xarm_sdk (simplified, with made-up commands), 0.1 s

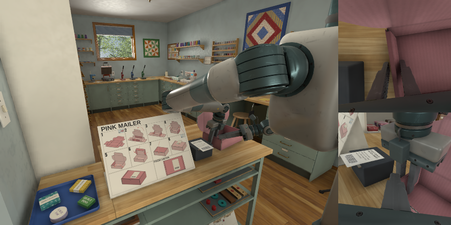R 515 -28 87, 54 78 -32, 82 -57 0, 0. L 578 -7 25, 21 6 -98, 26 -97 0, 24. Base. Camera -245 599 544, 89 -34 -30, -37 -93 -1
right.set_servo_cartesian([515.0, -27.5, 87.3, -179.1, -71.3, 54.2])
right.set_gripper_position(0)
left.set_servo_cartesian([577.6, -7.1, 24.8, -179.9, -12.3, 14.8])
left.set_gripper_position(158)
base.move(0.0, 0.0, 0.0)

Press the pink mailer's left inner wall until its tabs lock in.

right.set_servo_cartesian([514.2, -29.3, 85.6, -178.7, -69.9, 53.6])
left.set_servo_cartesian([577.6, -7.0, 24.2, -179.8, -12.2, 14.7])
base.move(-0.1, -0.1, 0.0)
